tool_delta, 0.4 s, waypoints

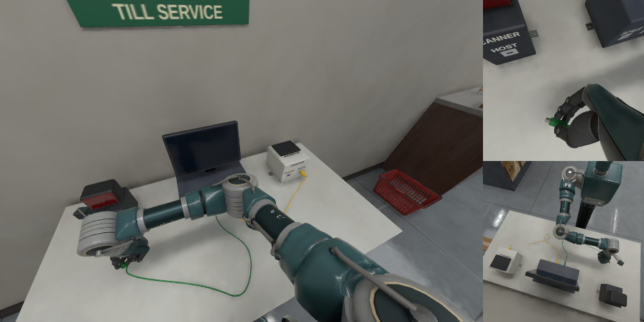R -363 561 156, -44 80 -42, 34 58 74, 5, tips 14 35 124, 24 54 126, 6 56 125, -10 43 56, -22 42 51. Base. Camera 648, 0 67 74, 100 0 0

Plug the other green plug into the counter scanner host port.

R525494508531521535495t502513496i498493498m500495498r500500500l500500500 B500500500
